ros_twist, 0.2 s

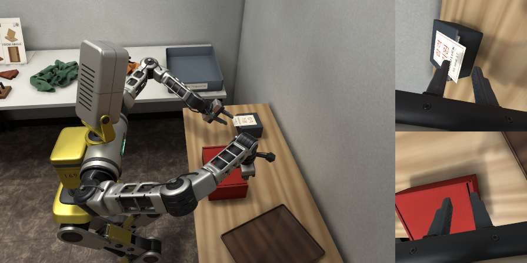R 562 -73 152, 13 21 -97, 3 -98 -21, 30. L 556 309 99, 80 5 -60, -60 -4 -80, 36. Base. Camera 328 -752 993, 6 74 -67, 100 -7 1

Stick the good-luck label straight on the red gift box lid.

right_twist: {linear: {x: 0.000, y: 0.000, z: 0.000}, angular: {x: 0.00, y: 0.00, z: 0.00}}
right_gripper: {position: 0.030}
left_twist: {linear: {x: 0.011, y: 0.028, z: -0.008}, angular: {x: 0.00, y: -0.10, z: 0.02}}
left_gripper: {position: 0.036}
cmd_vel: {linear: {x: 0.000, y: 0.000}, angular: {z: 0.00}}
